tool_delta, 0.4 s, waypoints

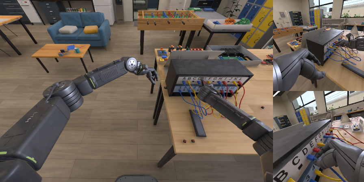R 435 516 523, -12 58 81, 99 0 14, 0, tips 11 31 104, 14 45 104, 6 37 54, -8 36 48, -19 35 43. L 110 427 464, 52 79 -32, -52 0 -85, 12, tips 13 -22 105, 13 -56 105, 5 -36 62, -8 -34 55, -18 -33 50. Base. Head 0 48. Camera 692, 0 74 67, 100 0 0

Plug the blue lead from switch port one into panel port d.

R507499507501501500500t502512496i501492497m500501499r500501499l500500500 L489512497501500499502t500502500i500498500m500500500r500500500l500500501 B500500500
